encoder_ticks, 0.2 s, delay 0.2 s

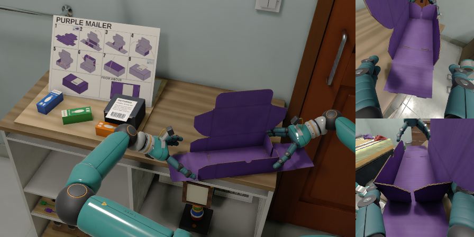R joints 102 43 -57 50 140 -77 4, 634 -12 42, -21 89 -40, 97 23 0, 126, tips 0 -79 144, 12 73 147, -12 66 146. L joints 83 94 -57 93 147 -54 16, 570 270 55, 23 -77 -59, -96 -29 -1, 126, tips 0 81 142, 12 -80 143, -12 -80 143. Torso joints 303. Base. Camera -350 329 995, 76 -2 -64, 0 -100 4
3203,2541,1394,2613,3643,1168,2099,126,0,-79,144,12,73,147,-12,66,146,2990,3122,1403,3110,3722,1439,2229,126,0,81,142,12,-80,143,-12,-80,143,303,0,0,2048

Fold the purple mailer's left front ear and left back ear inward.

3203,2541,1394,2612,3643,1168,2100,117,0,-74,146,12,73,147,-12,59,147,3022,3062,1399,3088,3675,1434,2264,116,0,70,146,12,-60,147,-12,-61,147,303,0,0,2048
